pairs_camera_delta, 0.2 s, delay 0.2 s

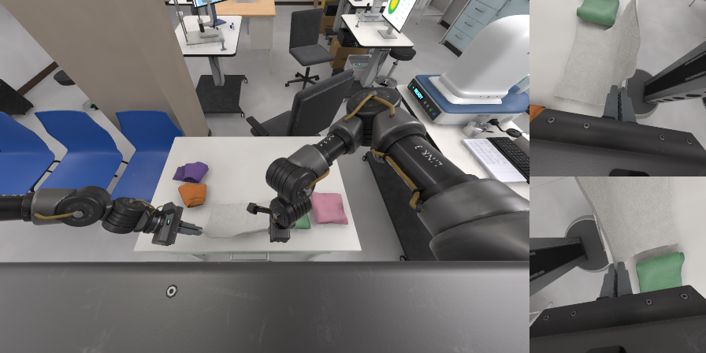R 24 179 590, -18 52 83, 0 -85 53, 3. L -225 182 591, 67 39 63, 1 84 -53, 3. Base. Camera 1541, 0 -53 -85

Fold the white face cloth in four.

R: position x=+0 y=+3 z=-2 rotation rx=-0.2 ry=+0.0 rz=-0.1 grip=-3 | L: position x=+1 y=+3 z=-1 rotation rx=-0.2 ry=-0.1 rz=+0.1 grip=-2 | base forward=+0 left=+0 turn_left=+0.0
